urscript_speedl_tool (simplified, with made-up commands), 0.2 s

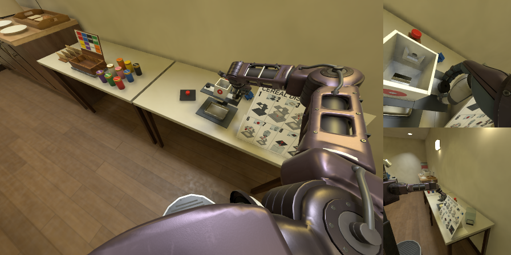R 237 460 511, 0 100 -1, 79 1 61, 33, tips 11 16 105, 21 60 106, 5 62 105, -8 36 48, -18 35 43. Base. Camera 639, 0 83 56, 100 0 0

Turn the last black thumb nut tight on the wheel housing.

speedl(in_tool([0.000, 0.000, 0.000, -0.02, 0.02, -0.56]), a=5)
rq_move(131)
set_thumb([0.002, 0.012, 0.000])
set_index([-0.005, -0.003, 0.000])
set_middle([0.000, -0.006, 0.000])
set_ring([0.000, -0.002, 0.005])
set_little([0.002, -0.004, 0.011])
set_base([0.000, 0.000, 0.00])
